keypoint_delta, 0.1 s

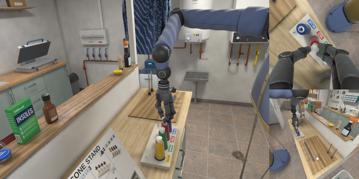R 127 568 911, 0 100 0, 49 0 -87, 19, tips 0 -22 176, 15 20 178, -15 19 178. Base. Camera 1600, -3 39 92, 100 7 0

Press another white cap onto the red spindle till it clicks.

R500505499506501487492501513t500512496i500491497m500490497 B500500500
